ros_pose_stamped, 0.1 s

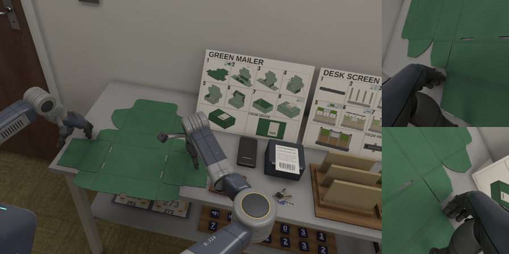R 641 -262 773, -15 -21 -97, 96 22 -19, 63, tips 15 8 125, 20 87 125, 4 86 125, -12 86 122, -27 85 110. L 653 173 775, -3 26 -96, -74 65 20, 94, tips 15 7 125, 21 -103 125, 4 -101 125, -12 -102 122, -28 -101 104. Base. Camera -58 -279 1568, 73 4 -68, 12 -99 6
right_pose: {position: {x: 0.6408, y: -0.2616, z: 0.7731}, orientation: {x: 0.612, y: 0.780, z: -0.130, w: 0.009}}
right_gripper: {position: 0.0633}
right_thumb: {thumb_x: 0.0151, thumb_y: 0.0079, thumb_z: 0.1246}
right_index: {index_x: 0.0200, index_y: 0.0867, index_z: 0.1251}
right_middle: {middle_x: 0.0042, middle_y: 0.0857, middle_z: 0.1253}
right_ring: {ring_x: -0.0123, ring_y: 0.0861, ring_z: 0.1216}
right_little: {little_x: -0.0267, little_y: 0.0849, little_z: 0.1104}
left_pose: {position: {x: 0.6526, y: 0.1735, z: 0.7747}, orientation: {x: -0.401, y: 0.906, z: 0.127, w: 0.040}}
left_gripper: {position: 0.0943}
left_thumb: {thumb_x: 0.0153, thumb_y: 0.0072, thumb_z: 0.1245}
left_index: {index_x: 0.0207, index_y: -0.1031, index_z: 0.1249}
left_middle: {middle_x: 0.0040, middle_y: -0.1013, middle_z: 0.1252}
left_ring: {ring_x: -0.0124, ring_y: -0.1020, ring_z: 0.1216}
left_little: {little_x: -0.0281, little_y: -0.1010, little_z: 0.1041}
base: {forward: 0.0000, left: 0.0000, turn_left: 0.000}

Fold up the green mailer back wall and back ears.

right_pose: {position: {x: 0.6066, y: -0.2480, z: 0.7706}, orientation: {x: 0.629, y: 0.765, z: -0.136, w: -0.002}}
right_gripper: {position: 0.0624}
right_thumb: {thumb_x: 0.0153, thumb_y: 0.0078, thumb_z: 0.1246}
right_index: {index_x: 0.0220, index_y: 0.0846, index_z: 0.1261}
right_middle: {middle_x: 0.0041, middle_y: 0.0856, middle_z: 0.1252}
right_ring: {ring_x: -0.0123, ring_y: 0.0860, ring_z: 0.1216}
right_little: {little_x: -0.0273, little_y: 0.0878, little_z: 0.1093}
left_pose: {position: {x: 0.6359, y: 0.1912, z: 0.7733}, orientation: {x: -0.329, y: 0.934, z: 0.130, w: 0.048}}
left_gripper: {position: 0.0923}
left_thumb: {thumb_x: 0.0153, thumb_y: 0.0073, thumb_z: 0.1247}
left_index: {index_x: 0.0216, index_y: -0.0990, index_z: 0.1258}
left_middle: {middle_x: 0.0040, middle_y: -0.1006, middle_z: 0.1252}
left_ring: {ring_x: -0.0124, ring_y: -0.1024, ring_z: 0.1216}
base: {forward: -0.0001, left: 0.0000, turn_left: 0.000}
